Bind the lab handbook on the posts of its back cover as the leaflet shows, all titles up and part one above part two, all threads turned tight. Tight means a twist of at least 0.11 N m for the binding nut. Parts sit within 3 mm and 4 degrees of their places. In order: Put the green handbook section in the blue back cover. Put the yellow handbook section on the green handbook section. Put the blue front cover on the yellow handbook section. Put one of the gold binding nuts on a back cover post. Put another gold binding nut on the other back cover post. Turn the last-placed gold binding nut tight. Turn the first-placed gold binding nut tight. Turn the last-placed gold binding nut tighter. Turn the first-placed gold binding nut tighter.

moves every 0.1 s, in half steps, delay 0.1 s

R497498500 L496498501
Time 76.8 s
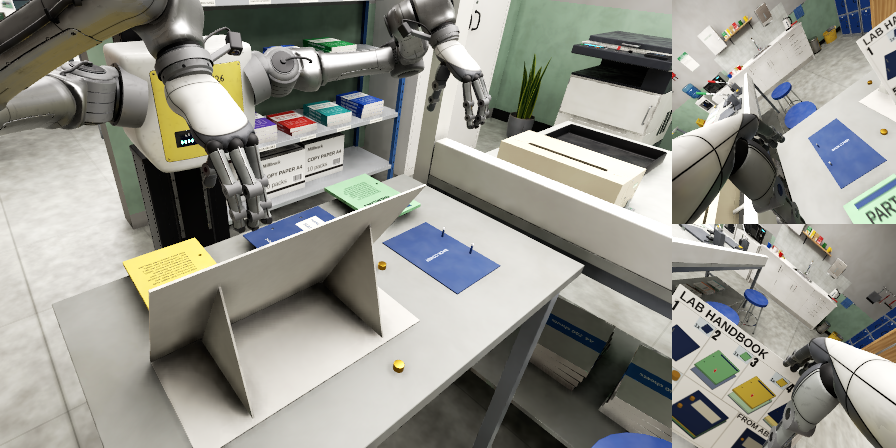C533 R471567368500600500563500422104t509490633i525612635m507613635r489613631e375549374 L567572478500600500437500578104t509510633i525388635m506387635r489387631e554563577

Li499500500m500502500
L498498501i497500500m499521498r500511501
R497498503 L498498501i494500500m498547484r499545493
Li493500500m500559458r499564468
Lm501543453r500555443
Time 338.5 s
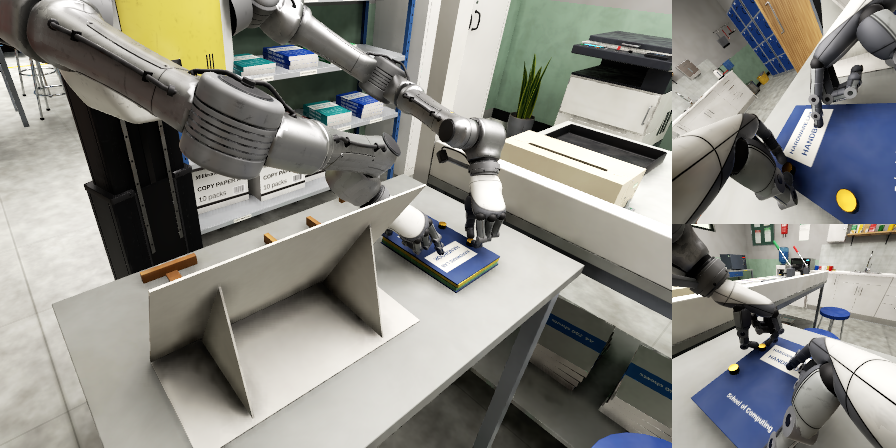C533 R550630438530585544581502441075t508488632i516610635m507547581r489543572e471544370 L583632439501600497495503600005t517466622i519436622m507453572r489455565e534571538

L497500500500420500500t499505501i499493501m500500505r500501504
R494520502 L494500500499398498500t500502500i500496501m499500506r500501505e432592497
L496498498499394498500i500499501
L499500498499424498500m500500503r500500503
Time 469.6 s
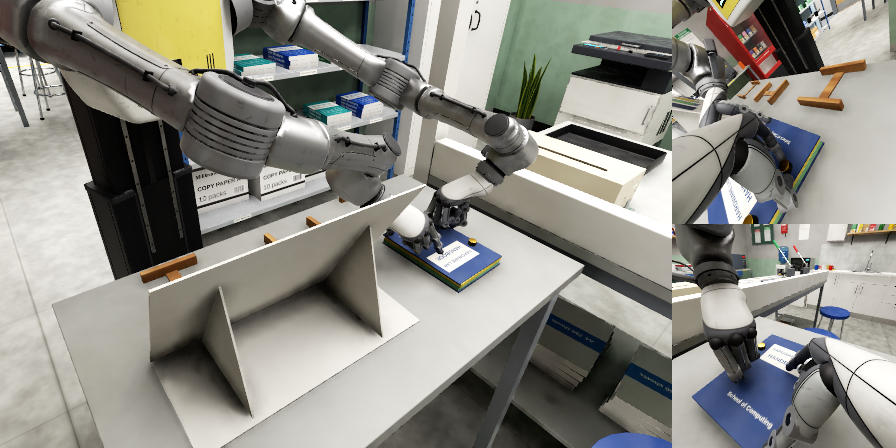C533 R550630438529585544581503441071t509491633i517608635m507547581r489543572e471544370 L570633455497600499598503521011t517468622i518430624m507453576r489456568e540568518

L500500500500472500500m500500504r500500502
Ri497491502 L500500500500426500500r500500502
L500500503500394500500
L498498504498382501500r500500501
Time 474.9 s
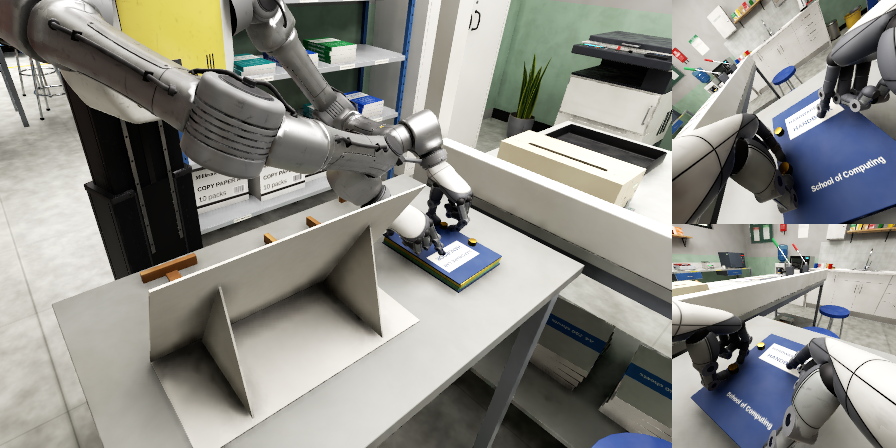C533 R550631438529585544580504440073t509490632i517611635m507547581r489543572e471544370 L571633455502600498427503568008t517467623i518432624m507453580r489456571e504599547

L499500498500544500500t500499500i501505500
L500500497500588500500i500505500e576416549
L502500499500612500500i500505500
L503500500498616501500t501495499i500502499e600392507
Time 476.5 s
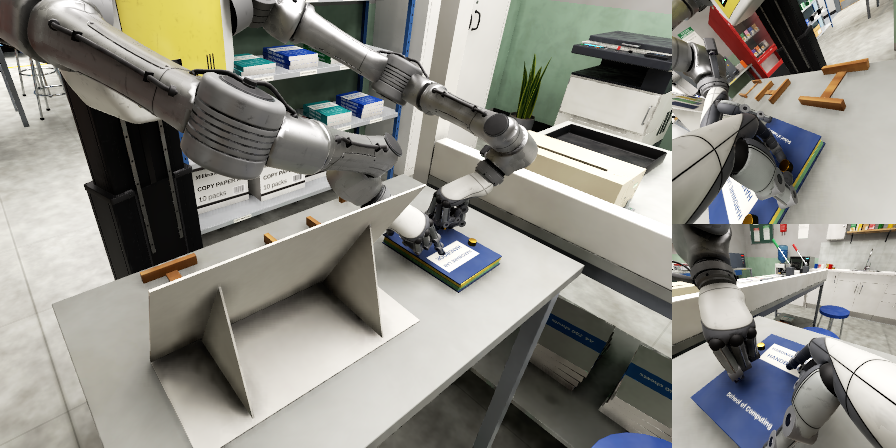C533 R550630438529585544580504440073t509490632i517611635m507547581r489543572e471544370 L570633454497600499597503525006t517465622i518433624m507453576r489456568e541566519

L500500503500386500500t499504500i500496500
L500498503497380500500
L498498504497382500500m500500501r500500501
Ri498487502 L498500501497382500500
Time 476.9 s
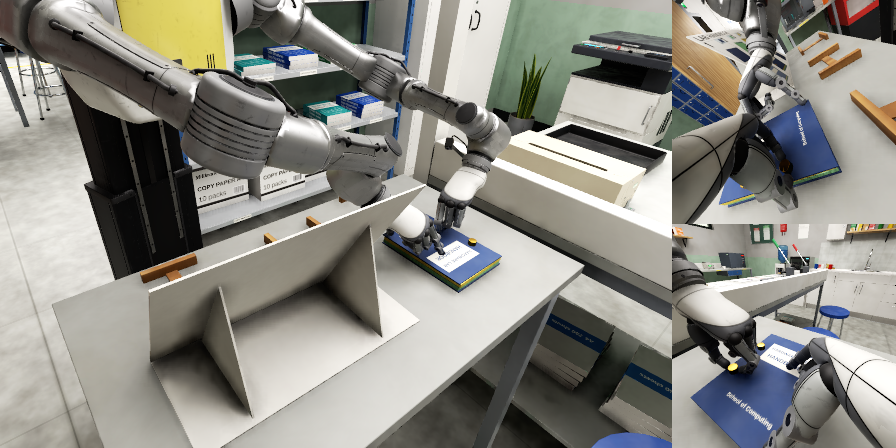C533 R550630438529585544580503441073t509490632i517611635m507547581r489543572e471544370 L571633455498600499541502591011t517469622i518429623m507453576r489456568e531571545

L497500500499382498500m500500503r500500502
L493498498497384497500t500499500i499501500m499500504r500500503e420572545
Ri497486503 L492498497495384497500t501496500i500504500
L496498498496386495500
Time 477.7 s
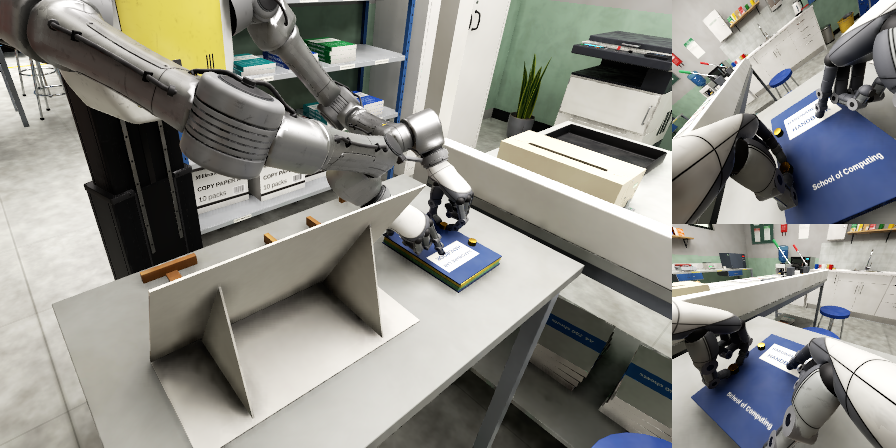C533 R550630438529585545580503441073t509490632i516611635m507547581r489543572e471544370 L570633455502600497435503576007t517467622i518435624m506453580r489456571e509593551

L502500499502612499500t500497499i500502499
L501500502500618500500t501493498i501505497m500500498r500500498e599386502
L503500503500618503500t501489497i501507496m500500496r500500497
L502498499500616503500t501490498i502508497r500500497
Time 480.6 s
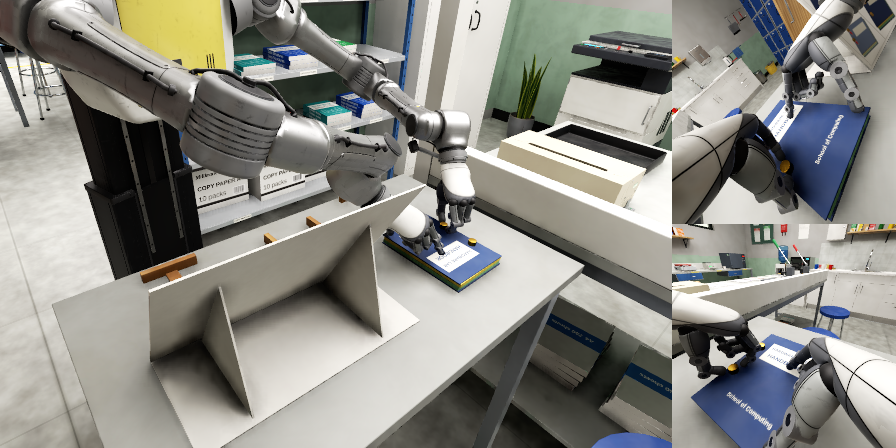C533 R550630438529585544580503441073t509490632i516611635m507547581r489543572e471544370 L571633455499600498474502596012t516469622i518429624m507454580r489456571e522576556

L497498500499424496500t501495500i501505500
L499500498499476496500t500500499i500505500
L500502497500544497500t500498499i500501499
L500502497502594499500t501494498i501504498m500499499r500500499
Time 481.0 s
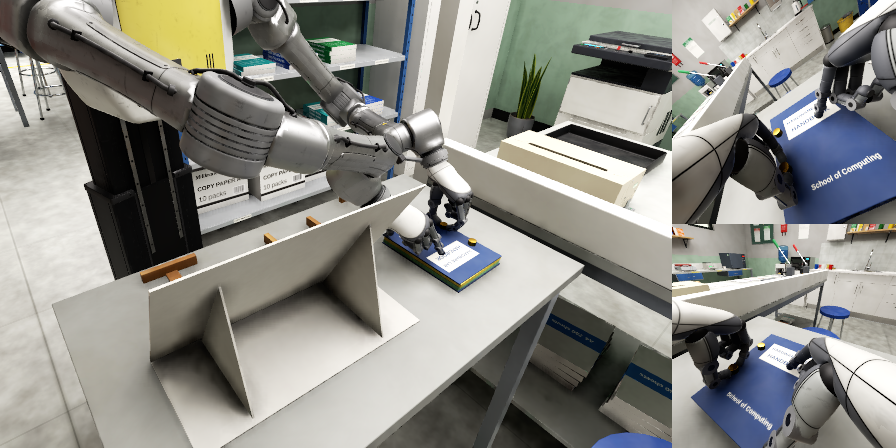C533 R550630438529585544580503441073t509490632i516611635m507547581r489543572e471544370 L570633455502600497430503571006t517466623i519435624m507454580r489456571e509592552

L503500500500610500500t501489497i501507496m500500497r500500497e599376521
L504498502498610501500t501488497i501509496m500500496
L506498500500610503500t501489497r500500497e578426452
L506498498501612502500t501490498m500500497r500500497
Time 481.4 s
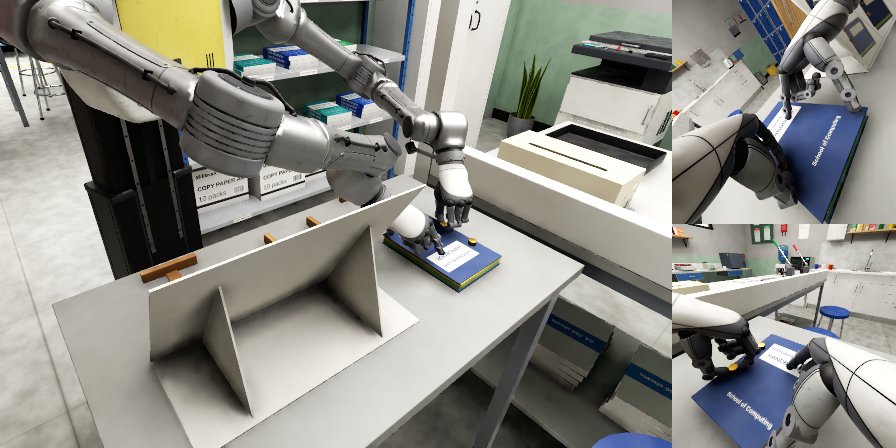C533 R550630438529585544580503441073t509490632i516611635m507547581r489543572e471544370 L570633455501600497503503600003t517464622i519436623m507453577r489456569e530568553

L503498497500616503500t501491498m500500497r500500497
L502498496500620503500t501491498m500500497r500500497
L499498496500620503500t501491497m500500497r500499497
L499498496501612502500t500494498i501507497r500500498
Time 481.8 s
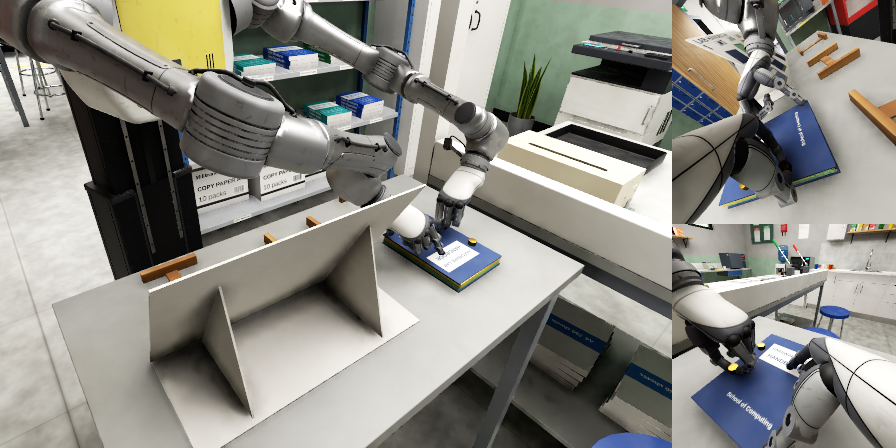C533 R550630438529585544580503441073t509490632i516611635m507547581r489543572e471544370 L570633455499600497568503574003t517463622i518435623m507453573r489456566e538565538

L500498497503580503500t500498499i500502499m500500501r500500501
L499498498504548502500t500501500i500500499
L500498500503522500500i500500499
L500498500502498499500t500502500r500500501
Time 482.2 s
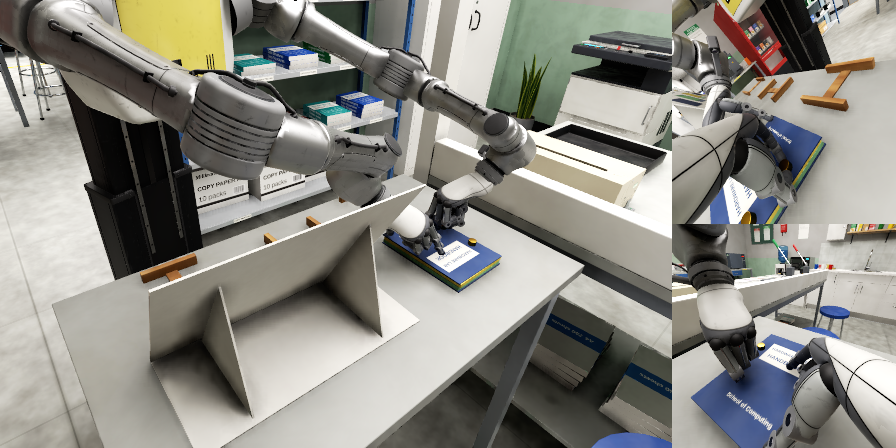C533 R550630438529585544580503441073t509490632i516610635m507547581r489543572e471544370 L570633455496600499597504524004t517464622i518433623m507453573r489456565e542563520

L500500500503456500500i500500499
L498500501501418502500t500504500i500498500
L500498503500400500500i499497500e474512601
L500498503497398500500
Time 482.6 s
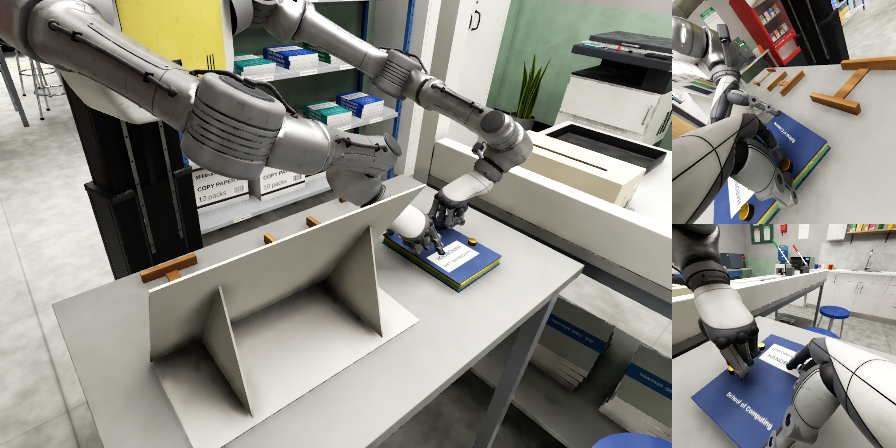C533 R550630438529585544580503441073t509490632i516610635m507547581r489543572e471544370 L570633454497600499588503548007t517466622i518432623m507453574r489456566e541564527

L498498501497396500500t500502500i500499500m500500502r500500501
L497500503497396500500m500500504r500501503
L497498503499396498500m500500505r500501504
L496498501496396498500r500500504
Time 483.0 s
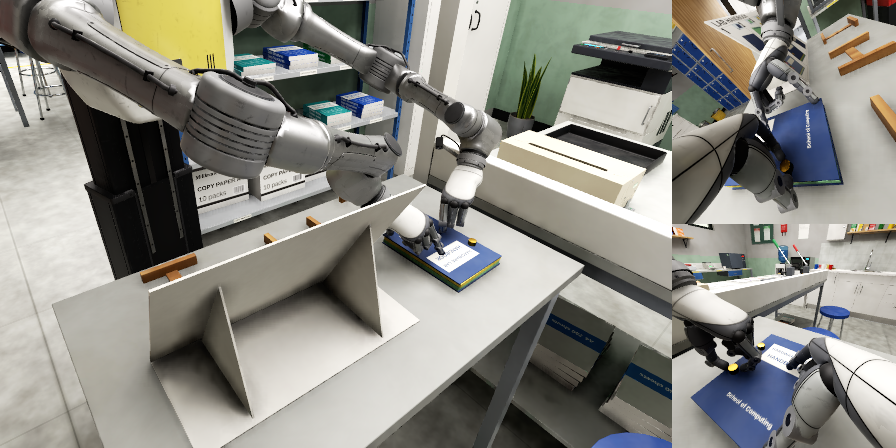C533 R550630438529585544580503441073t509490632i516610635m507547581r489543572e471544370 L571633455498600499533502594011t517469622i518430623m507453575r489456567e533566548

L495498497496398498500i500499500m500500502
L493498498496398498500m500499502e421596515
L495498497497396497500
L496500498499404496500
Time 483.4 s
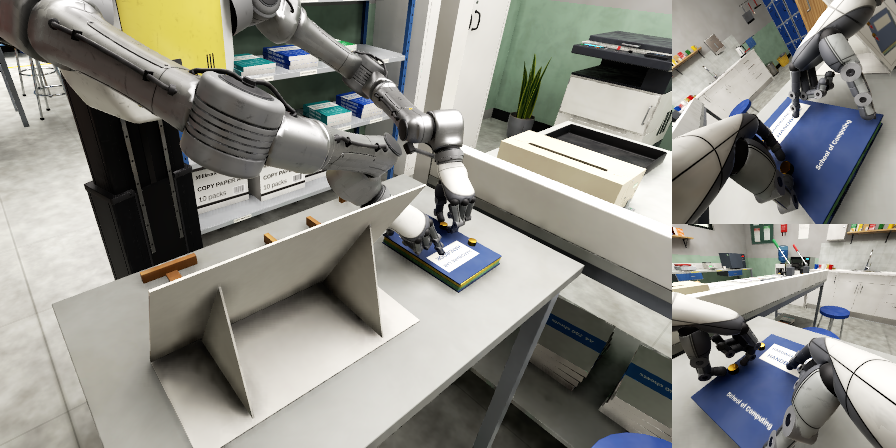C533 R550630438529585544580503441073t509490632i516610635m507547581r489543572e471544370 L571633455500600498463502593012t516469622i518429623m507453579r489456571e521576558

L499500498499440496500
L499500498500476497500
hold
hold
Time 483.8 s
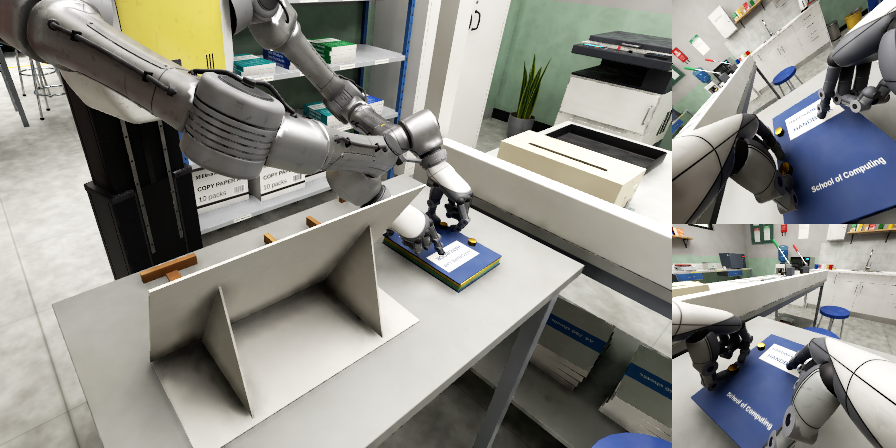C533 R550630438529585544580503441073t509490632i516610635m507547581r489543572e471544370 L570633455502600497426504567012t516469622i518428623m507453580r489456571e510591552

hold
hold
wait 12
L500500500500502500500t500498500i500502500
Lt501496500i500504500
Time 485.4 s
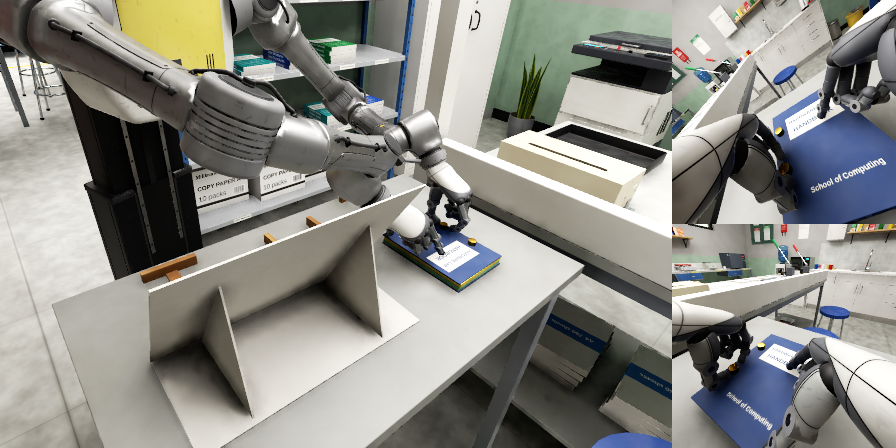C533 R550630438529585544580503441073t509490632i516610635m507547581r489543572e471544370 L570633455503600497426504567012t516469622i518428623m507453580r489456571e510591552

L498500501
L497500500500506500500t500496500i500504500
L499500498500544500500t500501500i501504500
L500502497501588502500i501504500
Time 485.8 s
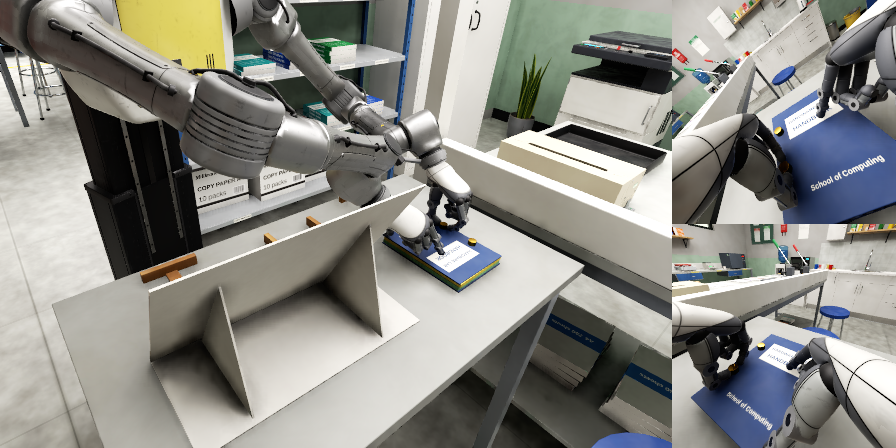C533 R550630438529585544580503441073t509490632i516610635m507547581r489543572e471544370 L570633455502600497427504569007t517466622i518432623m507453580r489456571e511590553

L503500500501608502500i501504500
L505500503498608501500i500504501e591382493
L505500503498606501500t500499500i499500500
L501500502500606503500t500495499i500503498m500500498r500500499
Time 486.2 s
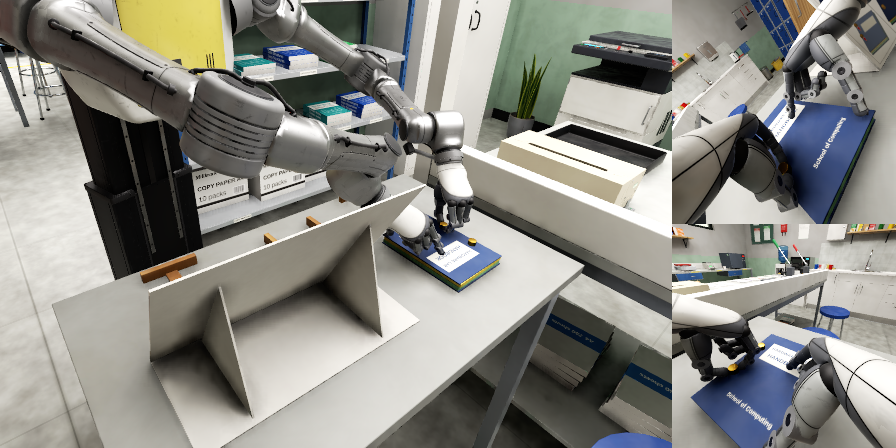C533 R550630438529585544580503441073t509490632i516610635m507547581r489543572e471544370 L570633455501600498486502599007t517468622i519436623m507453580r489456571e527569557

L500500500500610503500t500492498i501507497m500500496r500500497
L497500497500616503500t501491497i502509496
L496498498500620503500t500493498i502510496m500500497r500500497
L497500500503620503500t500494498m500500498r500500497
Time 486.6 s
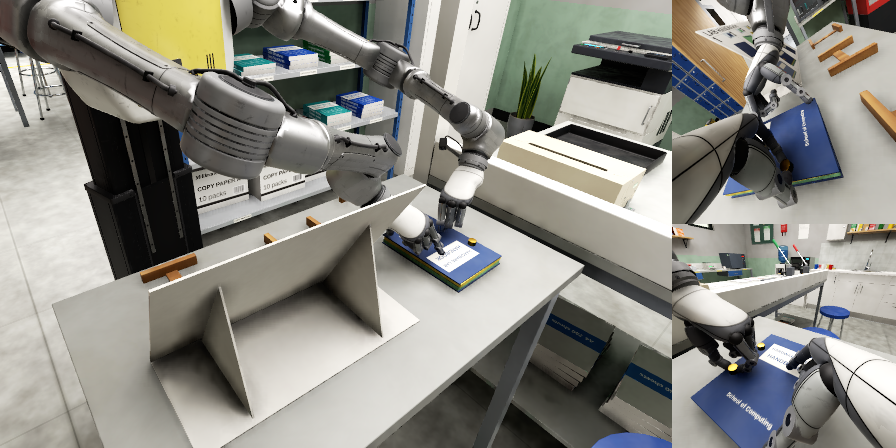C533 R550630438529585544580503441073t509490632i517610635m507547581r489543572e471544370 L571633455499600497568503574004t517464621i519435623m507453576r489456568e540562535

L497498500504598502500t500497499i501505498m500500499r500500499
L498498501503564500500t500501500i499500500m500500501r500500502
L498498504503532500500i500499500r500500502
Lt500501500
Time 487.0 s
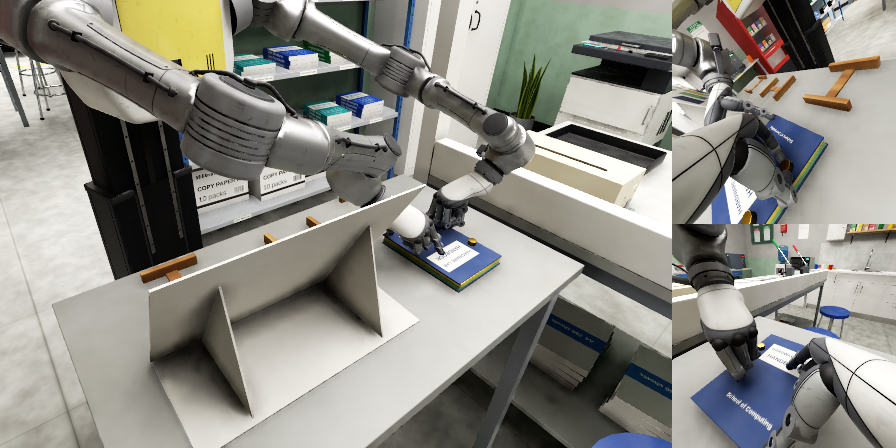C533 R550630438529585544580503441073t509490632i517610635m507547581r489543572e471544370 L570633454497600498597504526004t517464621i519434623m507453575r489456567e543561521

L500500503503474500500t500501500i500500499
L500500500500426500500t500502500i500499499
L501500502500394500500t499503500i499498499e476510607
L501498504500382500500t500502500
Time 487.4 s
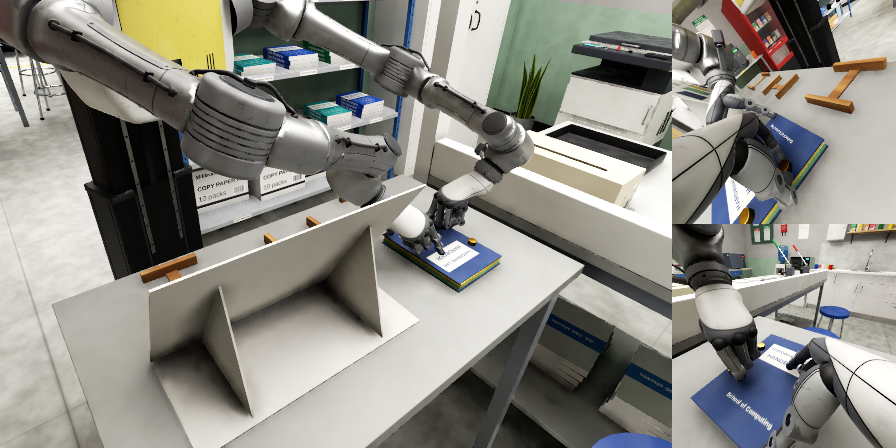C533 R550630438529585544580503441073t509490632i517610635m507547581r489543572e471544370 L570633455497600499586503551007t517466621i518432623m507452576r489456568e541562532

L500498503497382500500
L498500501496384498500
L496500501496388498500i500499500m500500501r500500501e445528586
L493498498496390498500t500501501i500499501m500500502e431560564
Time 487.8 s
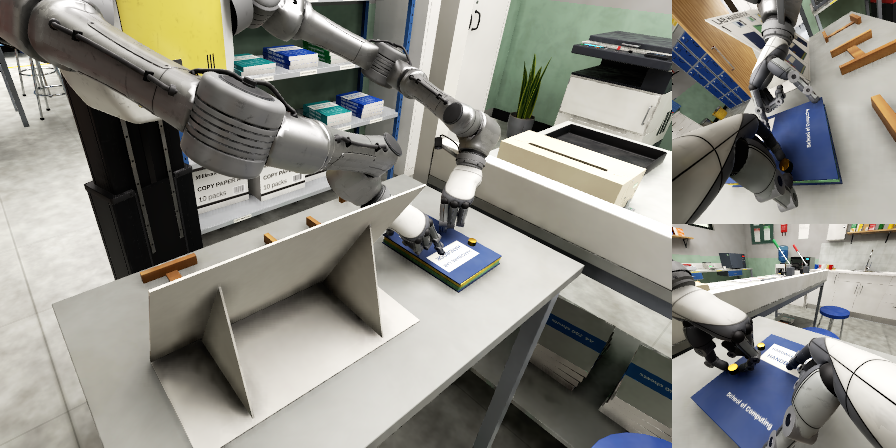C533 R550630438529585544580503441073t509490632i516610635m507547581r489543572e471544370 L571633455499600499531501595009t517467621i518431622m507452576r489456568e535563549

L492498497496390498500t500499501i500501501m500500504r500500503
L493498495496388498500t500497501i500503501e408620503
L496498498497396497500t500496501i500504501e410622474
L500498500497424497500t500500501i500505500
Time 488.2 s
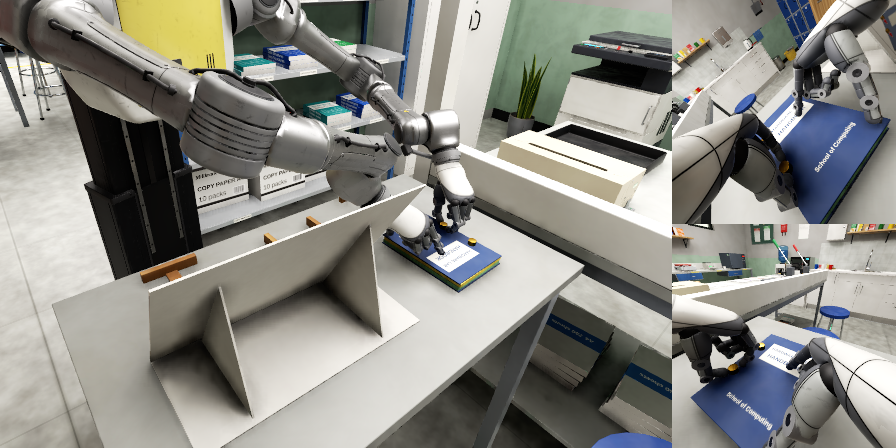C533 R550630438529585544580503441073t509490632i516610635m507547581r489543572e471544370 L570633455500600498447502585008t517466622i518432624m507453580r489456571e515585556

L499498498499474496500t500501500i501505500
L499502496500544497500i501506500
L499502496502594499500t500496499i500501499
L501502502500608500500t501492498i501504498m500500498r500500499
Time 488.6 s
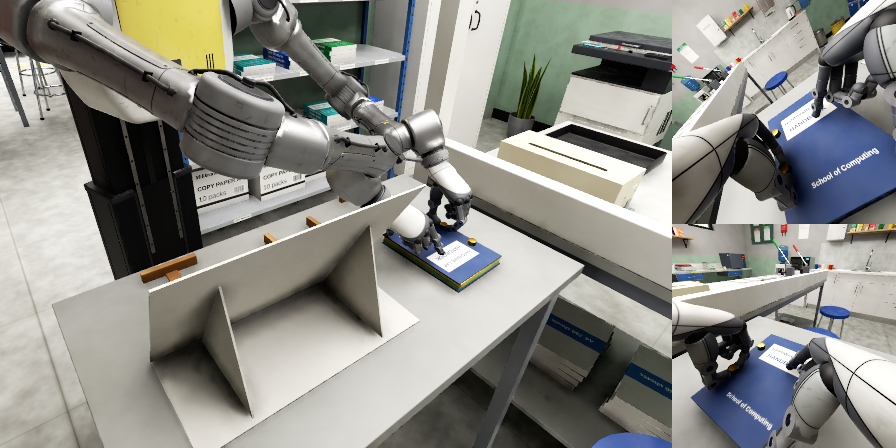C533 R550630438529585544580503441073t509490632i517610635m507547581r489543572e471544370 L570633455502600497439503579007t517467623i519436624m507453580r489456571e514585555

L504502505498608501500t501488497i501506497m500500496r500500497e586390484
L505500503498606501500t501488497i501508496
L504500499500606503500t501490497i501509496m500500497r500500497
L500500497500610503500t501491497m500500497r500500497
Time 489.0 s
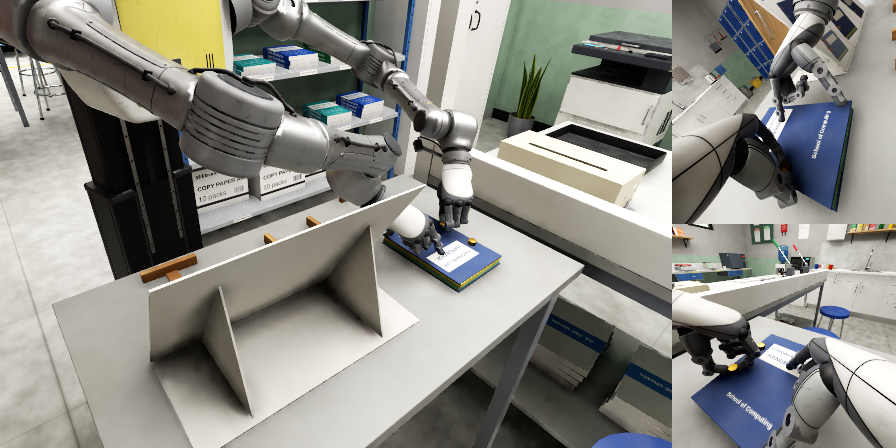C533 R550630438529585544580503441073t509490632i517610635m507547581r489543572e471544370 L570633455501600497511503599004t517464622i519435623m507453577r489456569e531564554

L499498496500616503500t501492498m500500497r500500497
L497498497501620502500
L497498497501616502500t500494498i501508497m500500498r500500498
R494520502 L499498498503588503500t500498499i501503499m499500500r500499500
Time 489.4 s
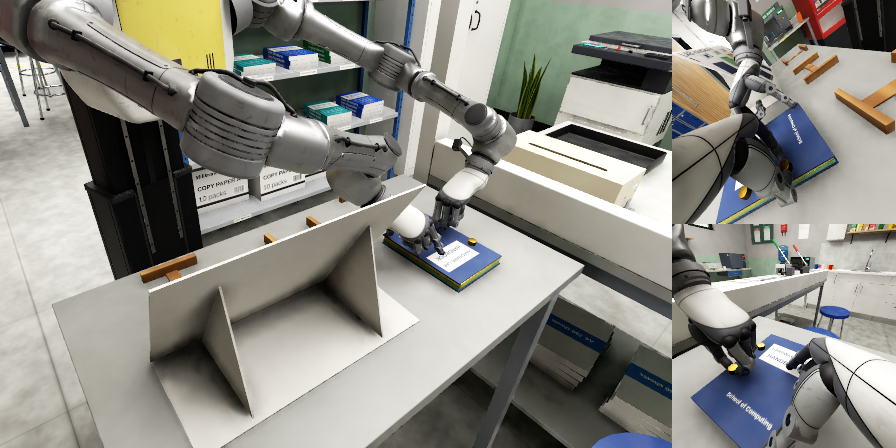C533 R550630438529585544580503441073t509490632i517610635m507547581r489543572e471544370 L570633455498600497579503561003t517463622i518435623m507453574r489456566e540562534

L499498498504554502500t500501500i500500499m500500501r500500501
Ri497487502 L500498500503524500500
R493520504 Lt500501500i500500499
Lt500501500
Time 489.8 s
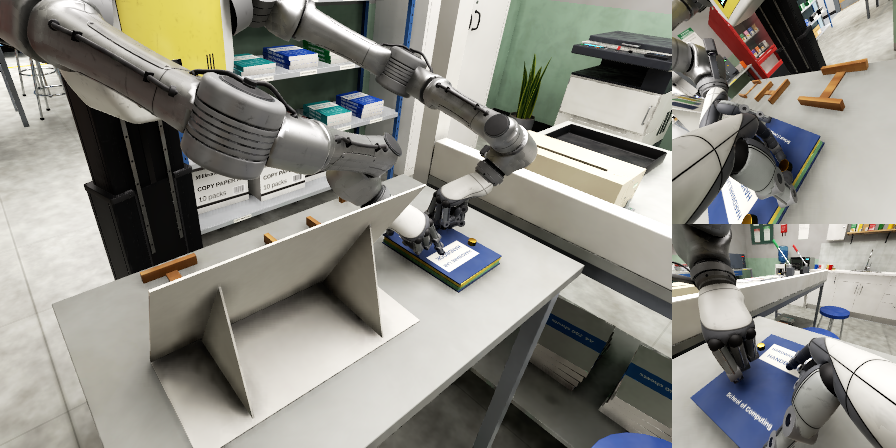C533 R550630438529585544580503441073t509489632i516610635m507547581r489543572e471544370 L570633455497600499598504522005t517464622i518432623m507453574r489456566e543561520

Lt500503500i500499500
Lt500504500i500498500
hold
hold
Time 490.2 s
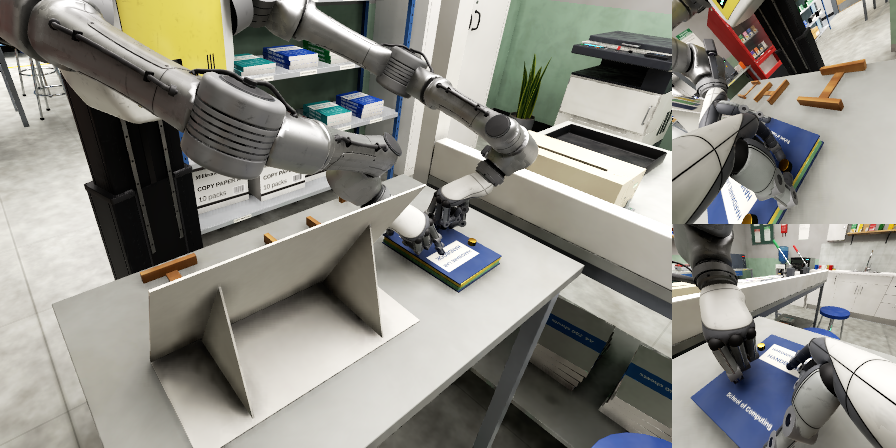C533 R550630438529585544581503441073t509489632i516610635m507547581r489543572e471544370 L570633455497600499598504521009t517466622i518431624m507453574r489456566e543561520

Lm500500502r500500502
L499500498500480500500t500501500m500500504r500500503
L499500498500436500500m500500504r500500504
L500500503500400500500t500501500m499500503e479508602
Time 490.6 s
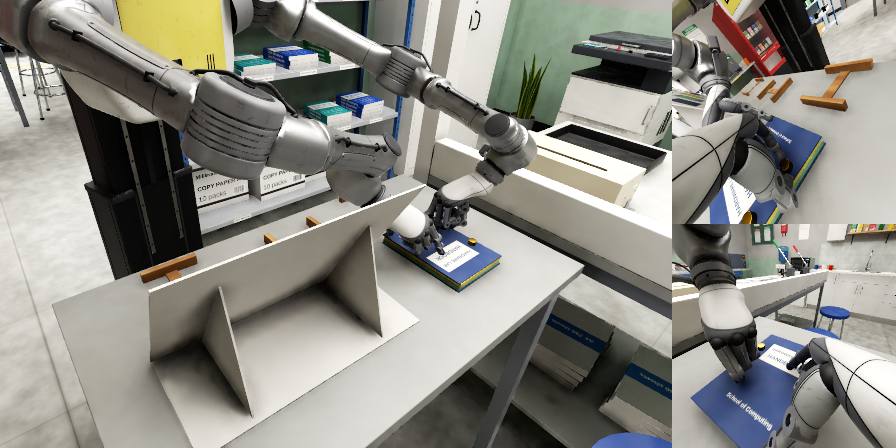C533 R550630438529585544581503441073t509489632i516610635m507547581r489543572e471544370 L571633454497600499595503531011t517468622i518430623m507453577r489456568e543561521

L500500506500384500500m499500502
Ri498487503 L498500504497382500500r500500501
L497500503497384500500m500500501
L496500501497386500500i499499501e450518593
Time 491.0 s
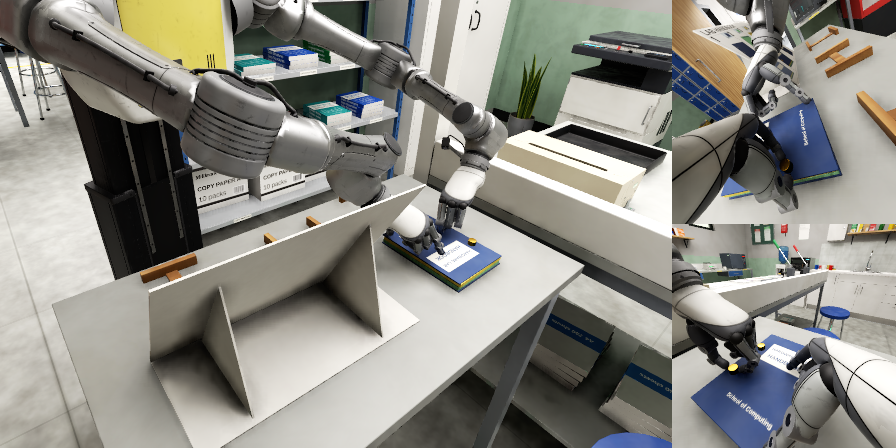C533 R550630438529585544581503441073t509490632i516610635m507547581r489543572e471544370 L571633455498600499544502590011t516469622i518430623m506453579r489456571e538562543

R493522501 L494500500496390498500e436550570
Ri498488502 L493500498496392498500t500499501i499501501e421588543
L493500498497388497500t501496500i501504500
L496500498497390497500i501505500
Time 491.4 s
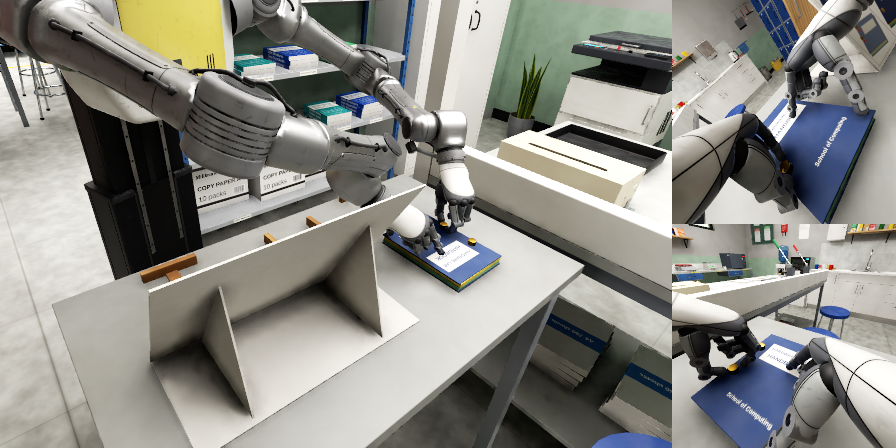C533 R550630438529585544580503441073t509490632i516610635m507547581r489543572e471544370 L570633455500600498459502591010t517468622i518430624m507453580r489456571e521577558

L497498500499418496500t501495500i501505500
L499498498499462496500t500500501i500505500
L499500496500532497500t500501500i500505500
L499504496502586499500t500498499i500501499
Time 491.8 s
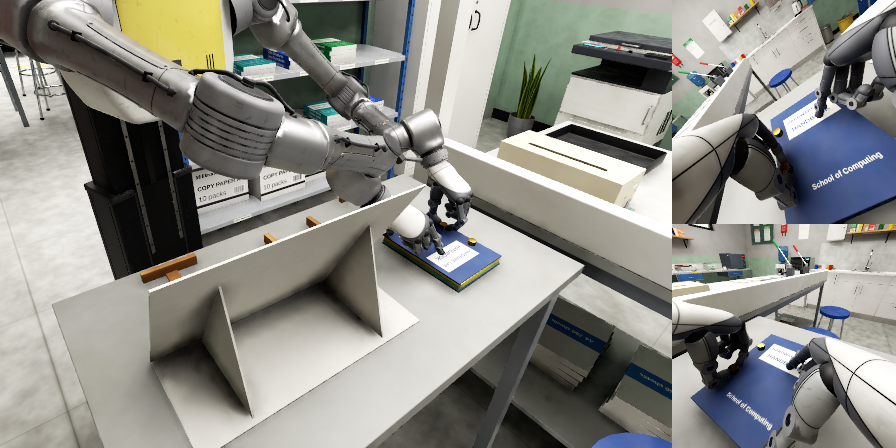C533 R550630438529585544580503441073t509490632i517610635m507547581r489543572e471544370 L570633455502600497437503577007t517467623i519435624m507453580r489456571e515585556

L501502502500606500500t501493498i501504498m500500499r500500499e589376518
L504500505500604500500t501489497i501506497m500500496r500500497
L504500502498602501500t501488497i501509496e571420460
L504500499500604503500t501490497r500500497
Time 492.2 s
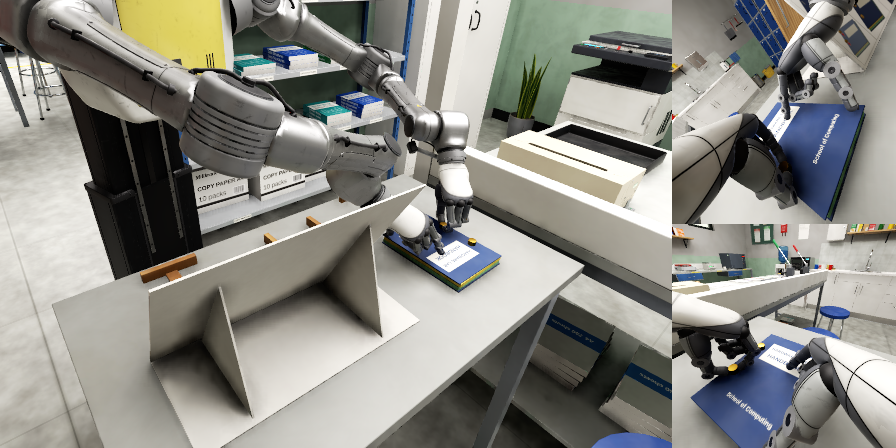C533 R550630438529585544580503441073t509490632i517610635m507547581r489543572e471544370 L571633455501600497505502600004t517464622i519436623m507453576r489456569e531564555

L502500499500610503500t501490497m500500497r500500497
L500498497500616503500t501491498m500500497r500500497
L500498497500618503500t500492498m500500497r500500497
L497500497501620502500t500493498m500500498r500499497
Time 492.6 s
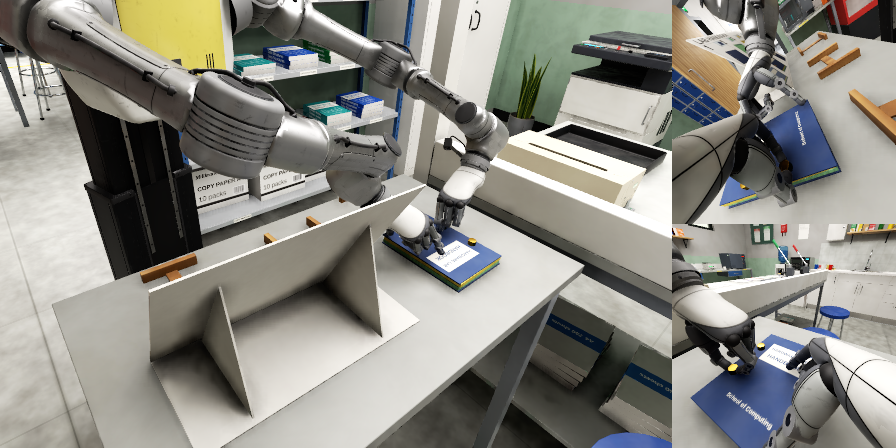C533 R550630438529585544580503441073t509490632i517610635m507547581r489543572e471544370 L570633455498600497568503574003t517463622i518435623m507453573r489456566e538562542

L499500498504598502500t500497499i501505498m500500499r500500499
L499498498504564502500t500500499i500501500m500500501r500500502
L500498500503532500500t500501500i500500499m500500502
Lt500501500i500500499
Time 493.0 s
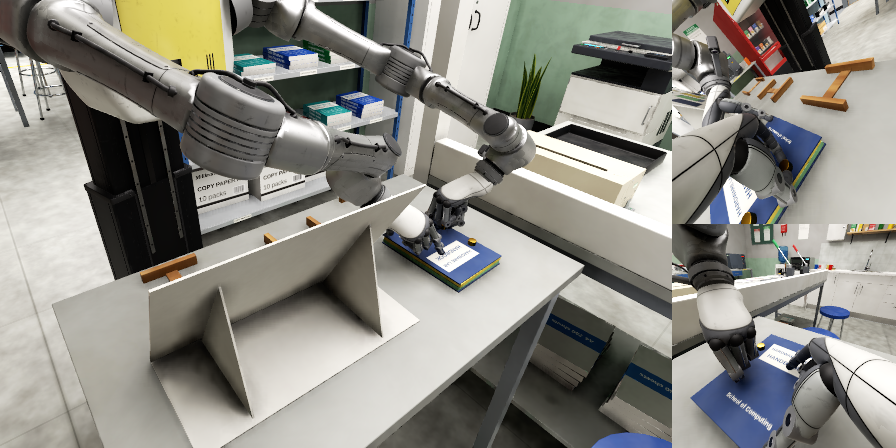C533 R550630438529585544580503441073t509490632i517610635m507547581r489543572e471544370 L570633455497600498597504524004t517464622i518433624m507453573r489456565e543561521

L500500500503478500500t500501500i500500499
L500500500503436500500t500502500i500500499
L500500503500408500500t500504500i500498500e483506594
L500498503497398500500i500497500
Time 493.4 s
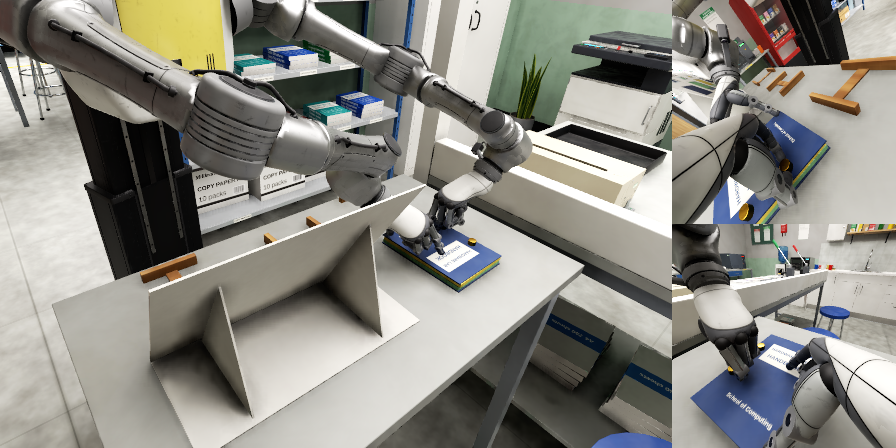C533 R550630438530585544580503441073t509489632i517610635m507547581r489543572e471544370 L571633455497600499583502555007t517466622i518432623m507453574r489456566e541561530

L498498501497396500500
L498498501497396500500
L497500503497396500500t500501500m500500503r500501502
L497500503497400500500m500500504r500501503
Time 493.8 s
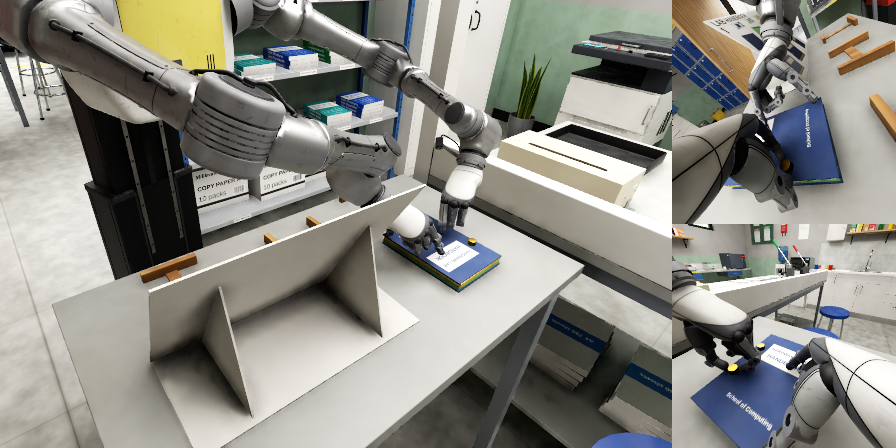C533 R550630438529585544580503441073t509489632i517610635m507547581r489543572e471544370 L571633455499600499534502594011t517468622i518429623m507453574r489456566e536562546

L494498500496402498500m500500504r500500503
L492498497496402498500r500500502e435572537
L492498497496402498500m500500502r500500502e420608511
L496500498497398497500
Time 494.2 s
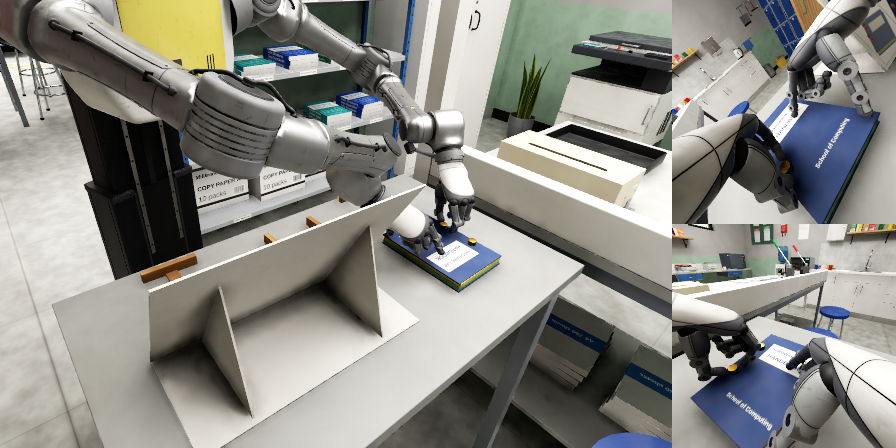C533 R550630438529585544580503441073t509490632i517610635m507547581r489543572e471544370 L570633455500600497457502590011t517469622i518429623m507453579r489457570e523573559

L497500500499414496500
L497500500500450497500m500500501r500500501
Ri497487502
hold
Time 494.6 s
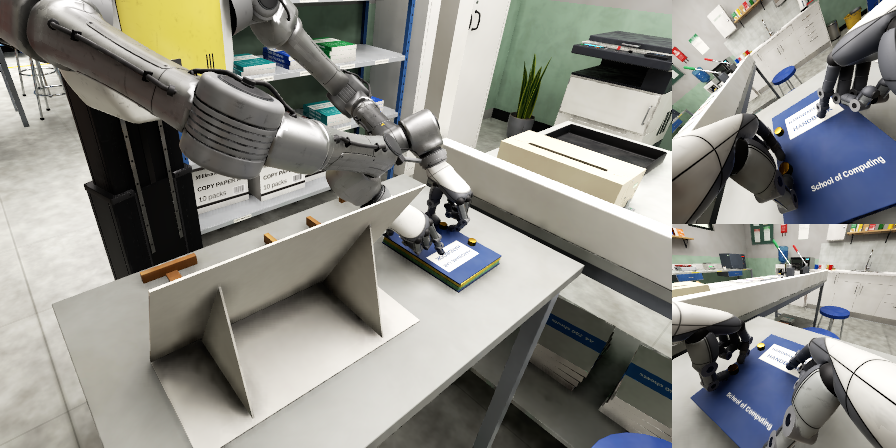C533 R550630438529585544580503441073t509489632i517610635m507547581r489543572e471544370 L570633456502600497426503567011t517469622i518429623m507453580r489457571e513587554

Lt500501501
hold
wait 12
L500500497500502500500t500498500
L500500497500504500500t501494500i500504501
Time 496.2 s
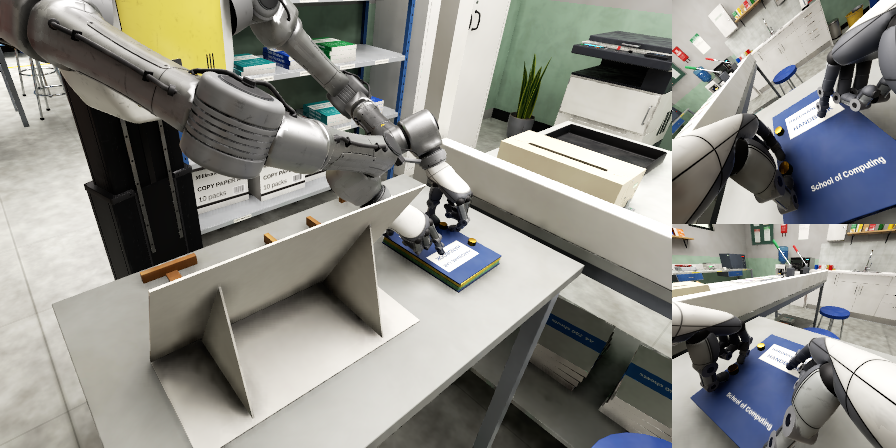C533 R550630438529585544580503441073t509489632i516610635m507547581r489543572e471544370 L570633456502600498426503567012t516470623i518429623m507453580r489457571e513587554

L500500497500502500500
L499500498500506500500t501494500i500504501
L499500496500544500500t500500499i500506500
L499502496500588500500i501506499
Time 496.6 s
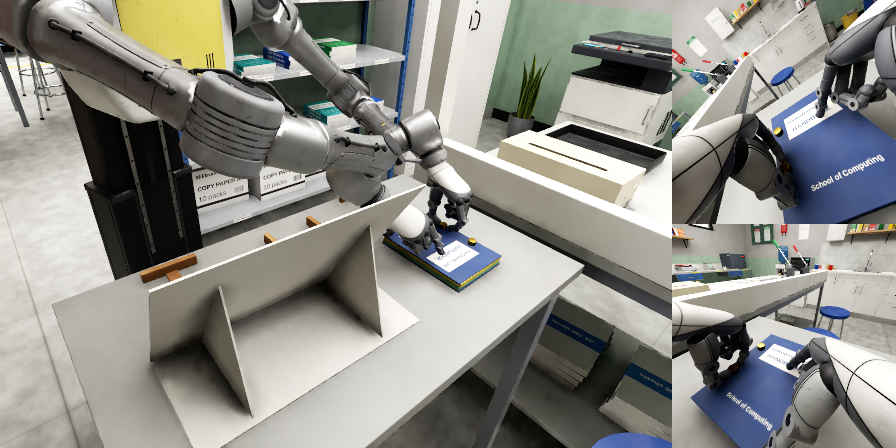C533 R550630438529585544581503441073t509490632i516610634m507547581r489543572e471544370 L570633455502600498435503576006t517466623i518434624m507453580r489457571e516583556

L502502499500604500500i501506500
L504500502498600501500i501505500e586380490
L505500503500596503500t500496499i500502499
L504502502501598502500t501492498i501505497m500500497r500500497
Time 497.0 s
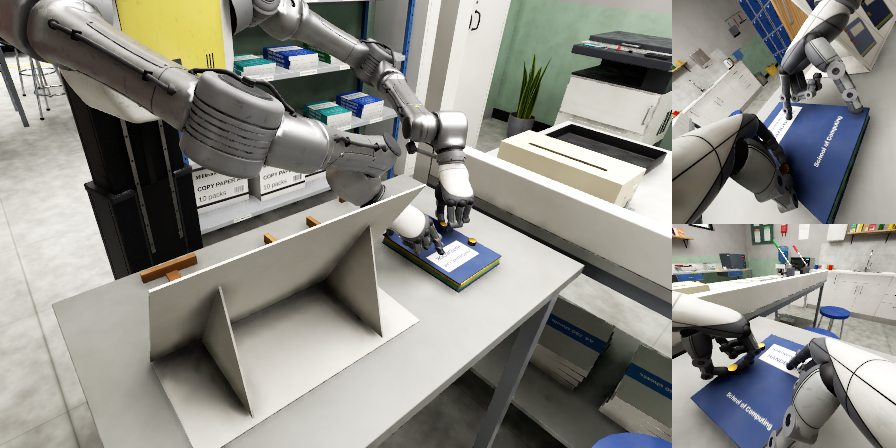C533 R550630438529585544580503441073t509490632i516610635m507547581r489543572e471544370 L571633455501600497501503600007t517468622i519438624m507453580r489457571e533560555

L501502502501600502500t501489497i501508495
L499500498500608503500t501491498m500500496r500500497
L496500498500616503500t500493498m500500497r500500497
L496500498500620503500t500495498m500500497r500500497
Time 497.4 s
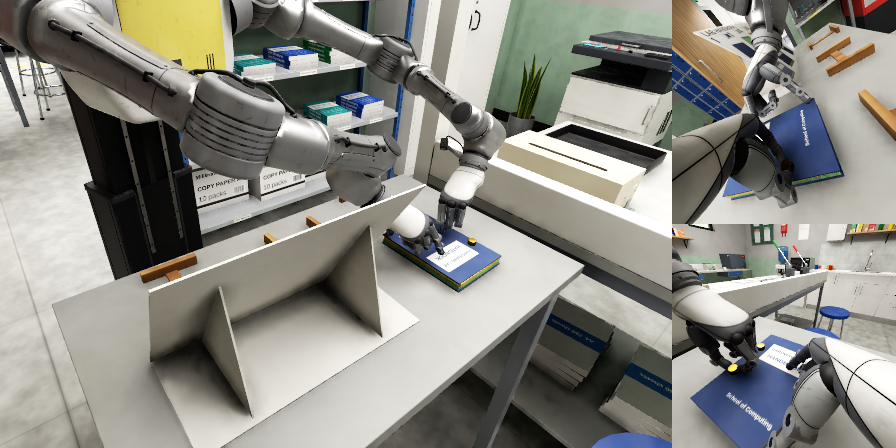C533 R550630438530585544580503441073t509489632i516610635m507547581r489543572e471544370 L571633454499600497569503572003t517464621i519436623m507453576r489457568e541559538

L497498500503610503500t500497499i501507498r500500498
L498498501504578502500t500499500i500502500m500500501r500500501
L500498503503544500500t500501500i500499500m500500502r500500502
L500500503503518500500r500500502
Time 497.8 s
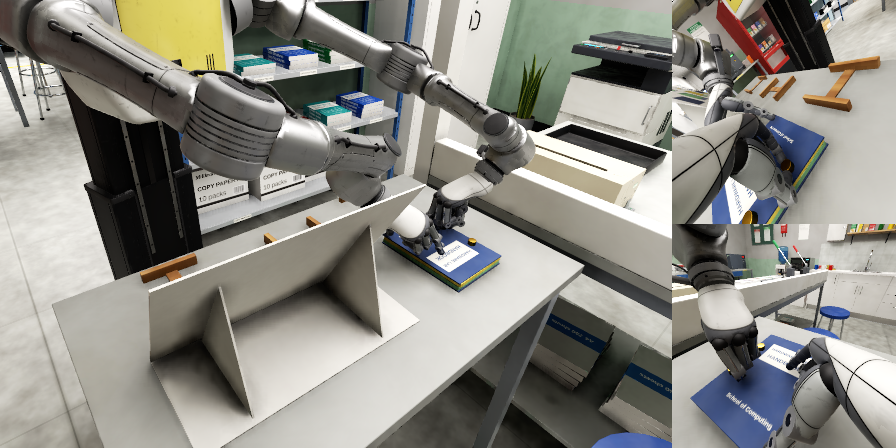C533 R550630438530585544580503441073t509489632i516610635m507547581r489543572e471544370 L570633454497600498597504526004t517464621i518435624m507453575r489457567e544559522

L500502503503494500500t500502500i500500499
L501500502503454500500
L501500502500418500500t500504500i500498499e485502584
L500500503499398498500t500502500
